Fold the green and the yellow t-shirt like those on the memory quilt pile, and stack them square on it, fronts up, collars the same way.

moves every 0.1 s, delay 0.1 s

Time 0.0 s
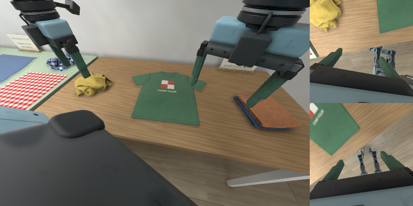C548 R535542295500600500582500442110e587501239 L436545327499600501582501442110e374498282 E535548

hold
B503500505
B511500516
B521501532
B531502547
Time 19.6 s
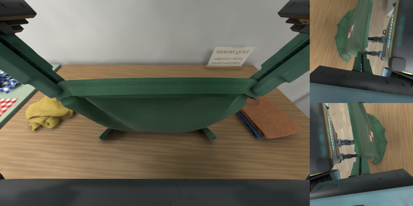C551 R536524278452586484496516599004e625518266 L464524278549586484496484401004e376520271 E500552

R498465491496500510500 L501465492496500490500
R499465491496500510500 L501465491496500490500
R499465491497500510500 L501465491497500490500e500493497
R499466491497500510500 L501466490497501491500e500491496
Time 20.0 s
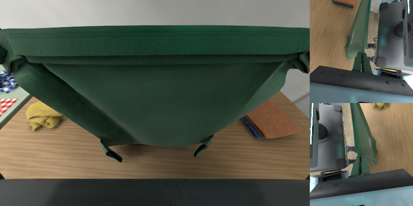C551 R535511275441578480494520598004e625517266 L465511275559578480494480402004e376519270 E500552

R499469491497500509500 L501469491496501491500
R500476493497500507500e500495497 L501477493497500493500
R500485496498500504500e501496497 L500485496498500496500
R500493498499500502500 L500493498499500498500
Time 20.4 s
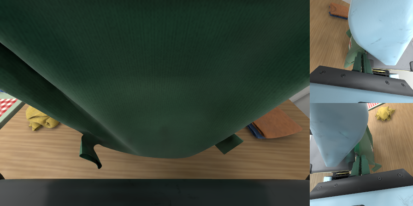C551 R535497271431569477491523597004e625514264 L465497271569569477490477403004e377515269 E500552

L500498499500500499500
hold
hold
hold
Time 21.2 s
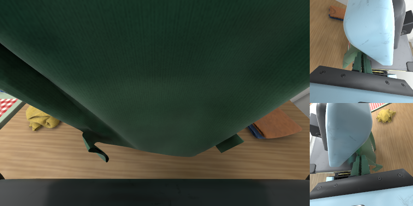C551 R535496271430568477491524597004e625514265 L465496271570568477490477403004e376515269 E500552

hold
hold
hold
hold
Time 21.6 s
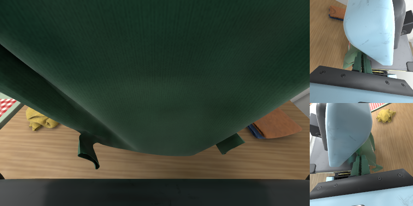C551 R535496271430568477491524597004e625514265 L465496271570568477490477403004e376515269 E500552

hold
hold
hold
hold
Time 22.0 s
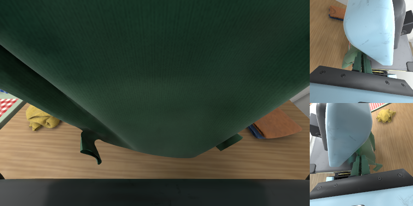C551 R535496271430568477491524597004e625514265 L465496271570568477490477403004e376515269 E500552

hold
hold
hold
hold
hold
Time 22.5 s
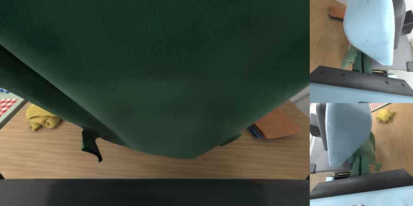C551 R535496271430568477491524597004e625514265 L465496271570568477490477403004e376515269 E500552

hold
hold
hold
hold
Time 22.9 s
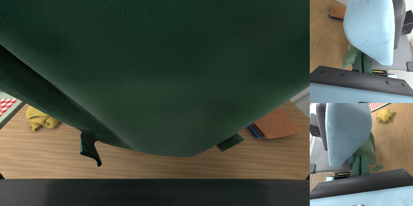C551 R535496271430568477491524597004e625514265 L465496271570568477490477403004e376515269 E500552

hold
hold
hold
hold
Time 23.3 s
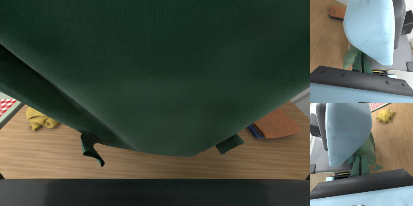C551 R535496271430568477491524597004e625514265 L465496271570568477490477403004e376515269 E500552

hold
hold
hold
hold
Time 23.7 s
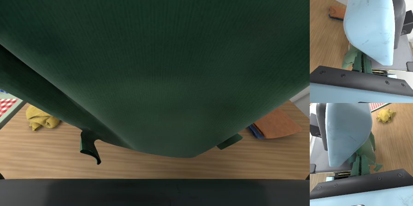C551 R535496271430568477491524597004e625514265 L465496271570568477490477403004e376515269 E500552

hold
hold
hold
hold
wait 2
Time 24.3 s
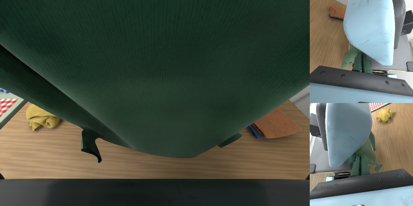C551 R535496271430568477491524597004e625514265 L465496271570568477490477403004e376515269 E500552

hold
hold
hold
hold
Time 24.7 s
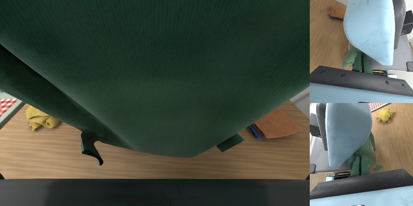C551 R535496271430568477491524597004e625514265 L465496271570568477490477403004e376515269 E500552

hold
R500505504501500499500 L500505504501500501500
R500510509502500497500 L500510510502500503500
R501519517504501495500 L500519518503499506500
R501526524505501493500 L499526524505499508500
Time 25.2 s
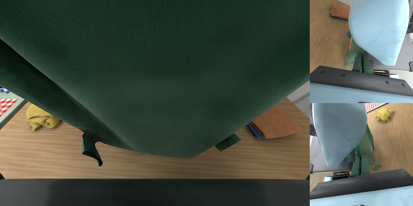C551 R535498272432570478492522597004e624514265 L465498273569569478491478403004e377516270 E500552

R502529528505501491500 L499529528506499509500
R502530530505501490500e495502507 L499530530505499509500
R501530531505501490500e495502507 L499529531505499509500
R501529531505501491500e493503509 L499529531505499510500
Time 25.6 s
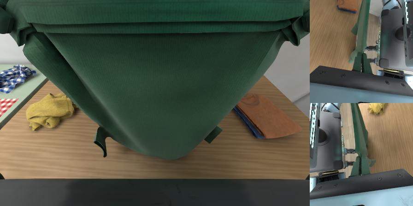C551 R536511284441579484495516599004e623517268 L465511284559579484494484401004e379519273 E500552

R501528531505501491500e491504511 L499528531505499510500
R501527532505501490500e490502511 L500527531504500510500
R501527532504501490500 L499527532504500510500
R501527532504501490500 L499527532505499509500e509501508
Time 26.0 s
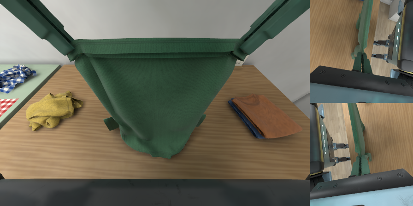C551 R536524299454588491498509600004e618518274 L464524299545589490497490401004e384521279 E500552

R501528532504500491500 L499527532504499509500
R501527532503500492500 L500526532503499508500
R501526532502501492500 L500527532503500508500
R501526532502501492500 L500526533503500508500
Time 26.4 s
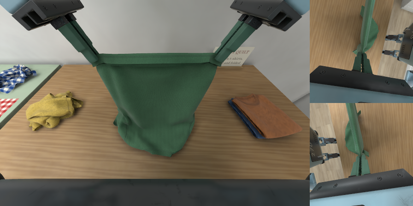C551 R536535312465593495499505600004e614520278 L464535312535594494499494400004e387522282 E500552

R501525532503500492500e486502511 L499525533502500507500
R501525532502500492500e485502511 L499525532502500507500
R500525532502500493500e483502512 L500526532502500507500
R501527532502500493500 L500526532502499507500
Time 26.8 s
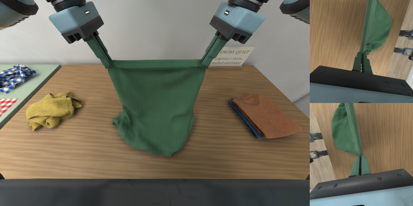C551 R537546326476597497500503600004e607522284 L463546326524597497499497400004e394525287 E500552

R501527531502501493500 L500527531502499507500
R500528529502501493500 L500528530503500506500e517504510
R500528529502500494500 L500528529502500505500e515505508
R500529529502500495500 L500528528502500505500
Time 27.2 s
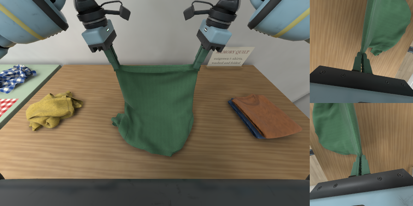C551 R537560341488599500500500600004e598526290 L463560341512599500499500400004e403528292 E500552

R500530528502500496500 L501529528502500504500
R500530527502500496500 L501531527502500504500
R500531526502500496500 L501531527502499505500
R500532526502500495500 L501531526502499505500
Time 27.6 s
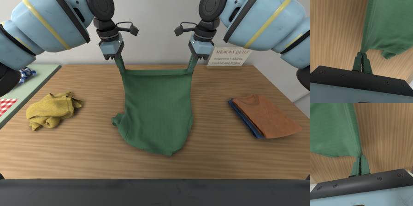C551 R537573353494600501500499600004e589531294 L463573353506600501499501400004e412533296 E500552

R500532525502501496500 L501531525502500504500
R500532524501501497500e477511507 L500533524
R500533523501500498500 L500533523501500501500
R500534522 L500534522
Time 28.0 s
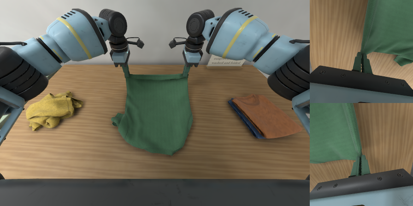C551 R537587364500600503501497600004e579537298 L463587363501600503499503400004e421539299 E500552

R500533521 L501533521
R500531519 L501531519
R499524514 L501524514
R500515508 L501515509
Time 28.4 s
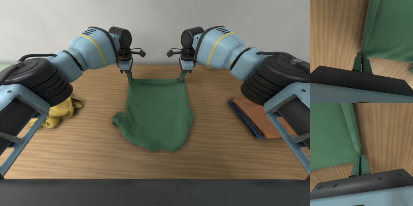C551 R537600371500600503500497600004e569543299 L463600371500600503499503400004e431544300 E500552

R500506504 L500506505
hold
L500500500
hold
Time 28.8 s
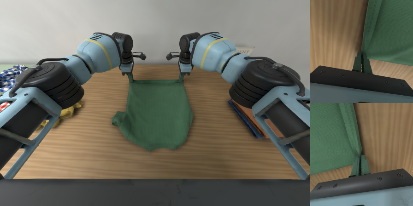C551 R537603374500600504500496600004e565545299 L463604374500600503499503400004e436546300 E500552

hold
R500501500500500500510 L501500500501500500510
R500501500501500500534 L501500501501500500534
R501501500502500500500 L500500502501500500500
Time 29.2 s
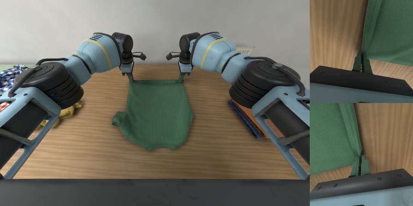C551 R537604374500600504500496600018e565545299 L464604373500600504499504400017e435546300 E500552

R502500501502500500529 L500499502502500500530
R501499502503500500500 L500497503504500500500
R499497503505500500518 L500496504505500500518e489495500
R500494504505500500500 L500494504505500500500
